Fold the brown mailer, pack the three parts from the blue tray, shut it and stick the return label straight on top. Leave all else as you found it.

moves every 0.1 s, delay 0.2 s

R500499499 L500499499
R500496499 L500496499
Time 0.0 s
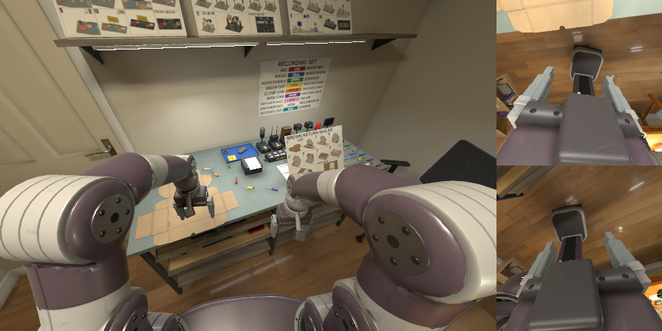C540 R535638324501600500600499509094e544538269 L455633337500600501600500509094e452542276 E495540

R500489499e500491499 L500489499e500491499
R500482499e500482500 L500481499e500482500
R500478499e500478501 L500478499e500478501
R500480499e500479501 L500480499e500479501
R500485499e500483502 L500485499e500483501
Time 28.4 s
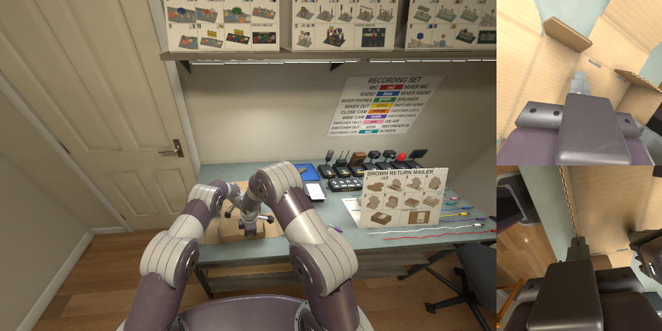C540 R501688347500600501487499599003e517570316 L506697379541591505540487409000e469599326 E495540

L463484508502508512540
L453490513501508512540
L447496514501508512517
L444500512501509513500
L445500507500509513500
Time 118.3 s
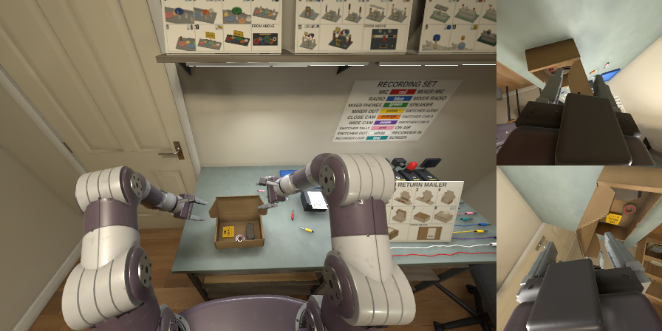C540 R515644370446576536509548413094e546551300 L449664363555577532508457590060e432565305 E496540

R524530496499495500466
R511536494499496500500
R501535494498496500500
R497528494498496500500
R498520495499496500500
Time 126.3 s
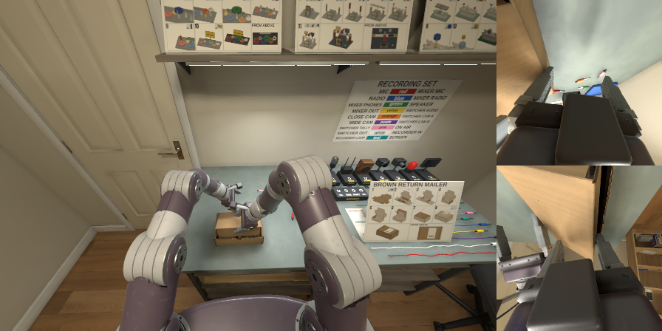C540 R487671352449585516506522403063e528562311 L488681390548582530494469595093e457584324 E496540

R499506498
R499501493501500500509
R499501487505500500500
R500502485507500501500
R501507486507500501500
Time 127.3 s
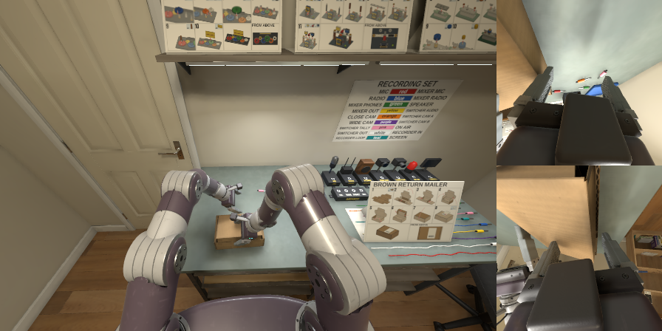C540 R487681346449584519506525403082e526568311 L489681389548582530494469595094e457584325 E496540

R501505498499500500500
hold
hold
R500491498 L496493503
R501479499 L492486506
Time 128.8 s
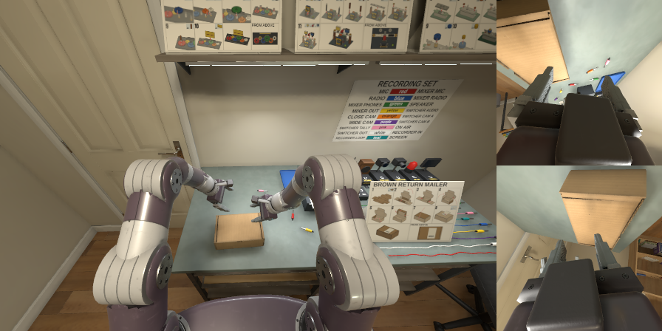C540 R508664363445579528509539409044e542559310 L476661374542587526517464592094e452562309 E496540

R545500537510498501500 L471507451502524514500
R545499537510498501500 L471507451501524514500
R545499538510499501500 L471507451500524513500
R544499537510499501500 L472506452499524513500
R542499535510499500500 L471506451498524513500
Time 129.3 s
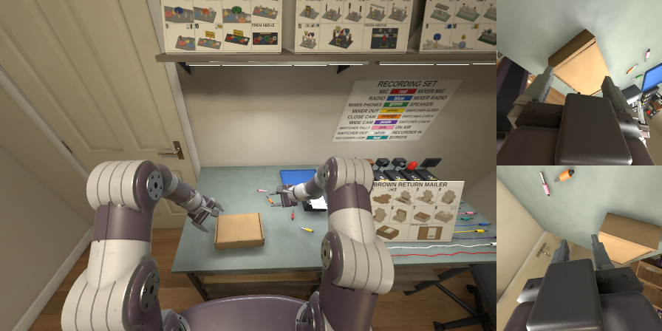C540 R531665383442572538512554417044e557568319 L461664350527595518561469573094e448554298 E496540

R538499531510499500500 L471507452498525512500
R532499526510499500500 L473507454497525511500
R525498521509500500500 L475505458496525511500
R514499511506500500500 L478504464495525511500
R504499504 L482504472495523509500
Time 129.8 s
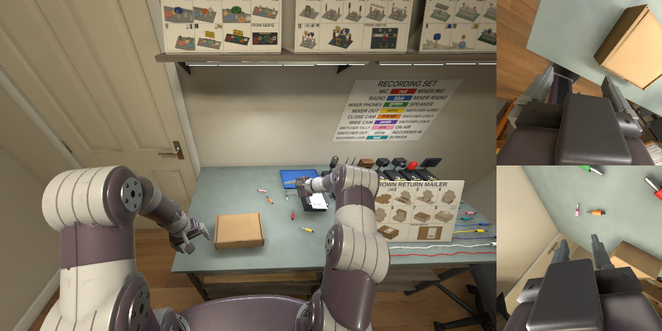C540 R552665400440564548513567427044e569580325 L446668325512599508591486538094e445550288 E496540

L489502483497515506500
L496501493498506503500
L499500498
hold
B499499499
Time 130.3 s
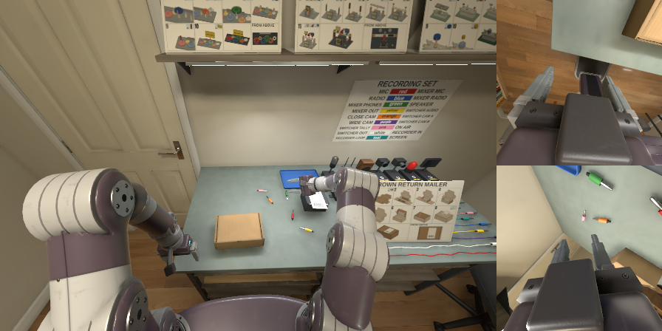C540 R555665403439561551513571431044e571583326 L439669314500600500600500508094e445549285 E496540

B494494491
B484483478
B473472465
R507498495 B466465455
B462461449
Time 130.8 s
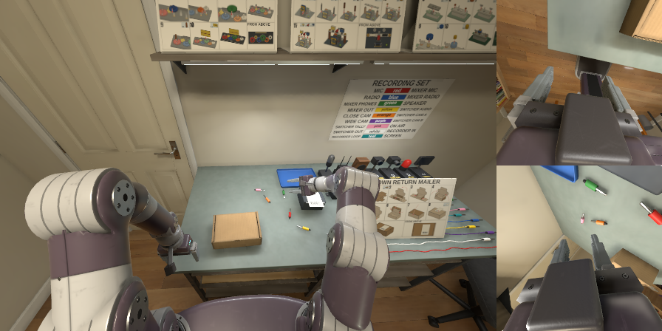C541 R556665402440562551514570430044e574583324 L440670313500600499600500508094e448549283 E496540

B463462451
B468467458
L496501501 B478477470
B489489484
hold
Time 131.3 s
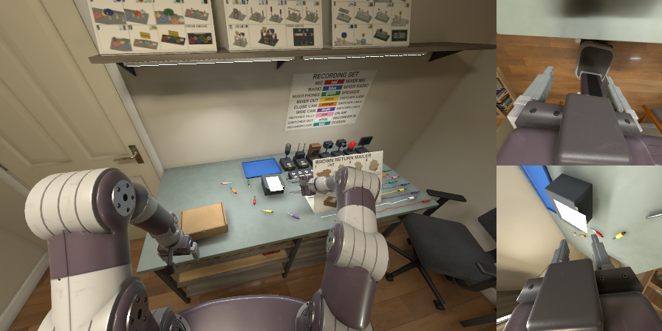C540 R554665404439561551513571431044e569583327 L438669314499600500600501508094e443549286 E496540

hold
hold
hold
hold
hold
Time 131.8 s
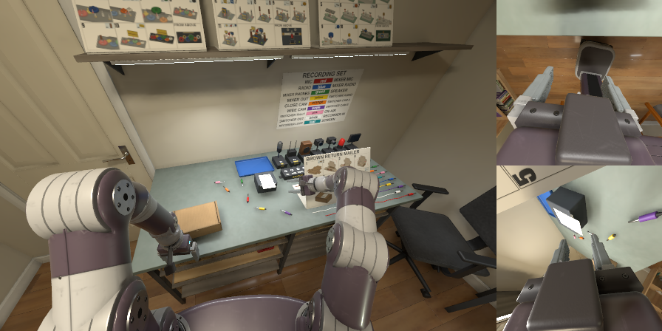C541 R556665403440562551514571430044e572583325 L440670314500600500600500508094e446549285 E496540

hold
hold
hold
hold
R490503503
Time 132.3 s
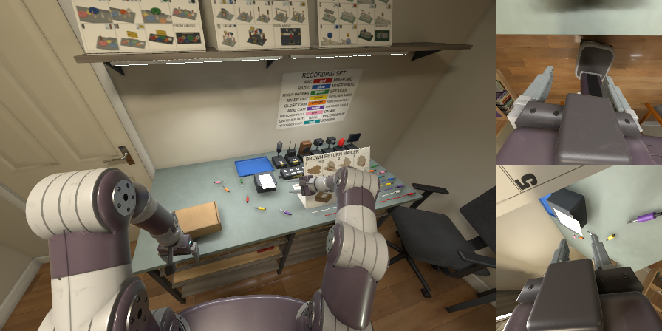C540 R555665403440561551513571431044e572583326 L439669314500600500600500508094e445549285 E496540

R479508507
R468514512
R461517516
R459519518500499500500
R461520519
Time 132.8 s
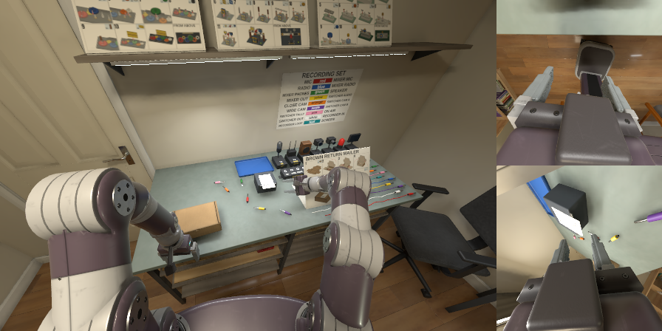C540 R547668407439561551514571431044e567586329 L439669314500600500600500508094e445549286 E496540

R469519518
R477516516
R485512512
R491507508501500500486
R496498504
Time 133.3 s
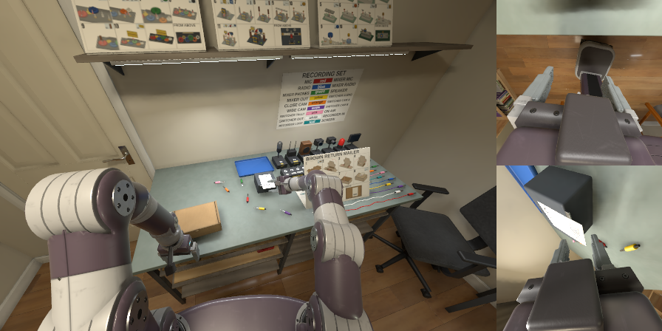C540 R529680417439562550514570430044e557599336 L439669314500600500600500508094e445549285 E496540

R499491501
R500489500
R500491501
hold
R500497500
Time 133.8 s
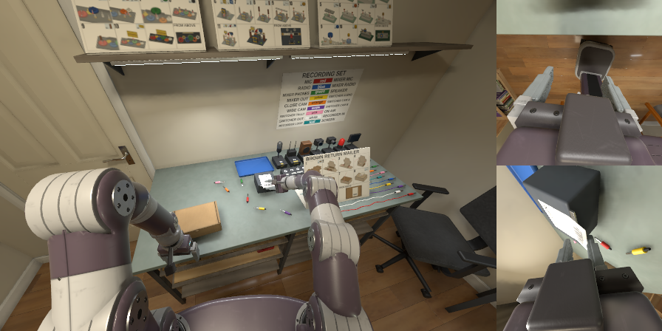C540 R527678419439561550514571431030e556599337 L439669314500600500600500508094e445549285 E496540

hold
R500498499500500500470
hold
hold
hold
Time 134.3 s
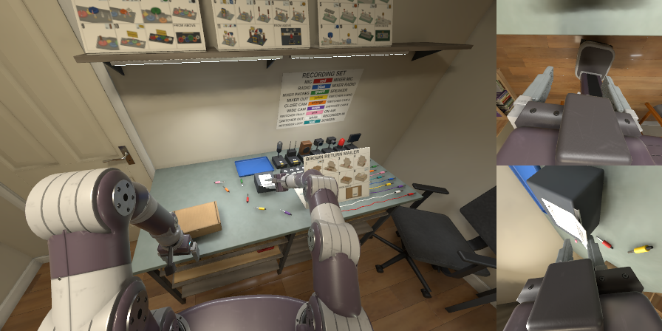C540 R527677420439561550514571431029e556598336 L439669314500600500600500508094e445549285 E496540

hold
hold
R500493499
R500485500
R499475500
R498469498
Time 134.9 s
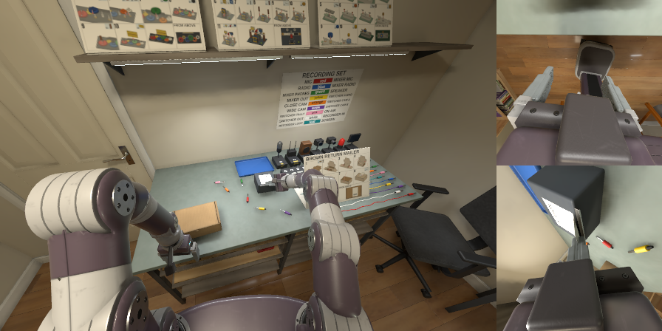C541 R527676420439561550514571431000e556598336 L439669314500600500600500508094e445549285 E496540

R490462494
R480462489
R467472483
R458485477500498500500
R454495474
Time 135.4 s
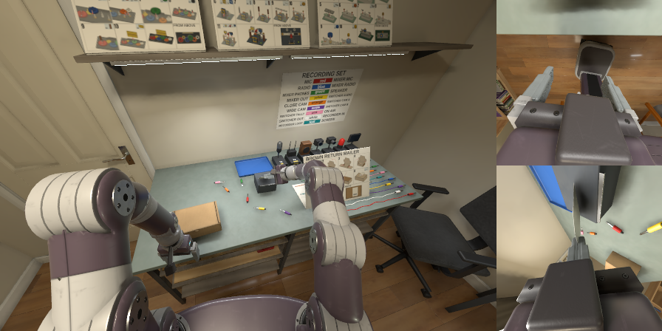C540 R521658417439561550514571431000e551582330 L439669314500600500600500508094e445549285 E496540

R454498473
R454500473499498500500
R455500473
R455500473500498500500
R455499474500498500500
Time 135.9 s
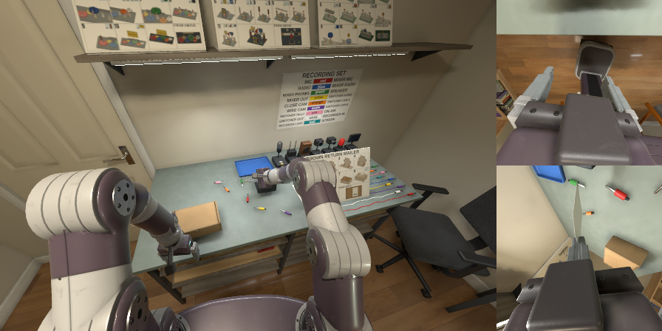C540 R500656406438561549516571431000e540575325 L439669314500600500600500508094e445549285 E496540

R455499474500498500500
R455499473500498500500
R455499473
R455499474500498500500
R455499474
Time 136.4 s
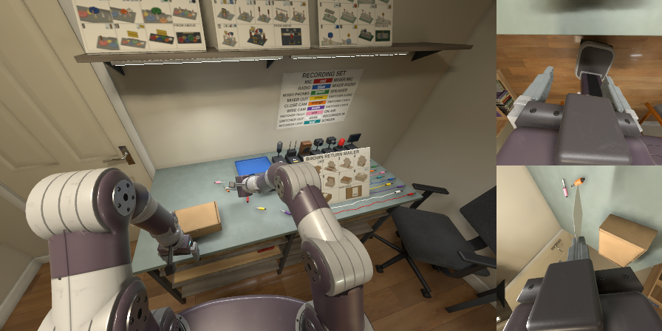C540 R475656392437561547518571432000e528572318 L439669314500600500600500508094e446549285 E496540

R456499474500498501500
R456500473e476501489 Le500500499
R456499474500498500500e476500489
R459499476e479503490
R464499479500498500500e483506489 Le500501500
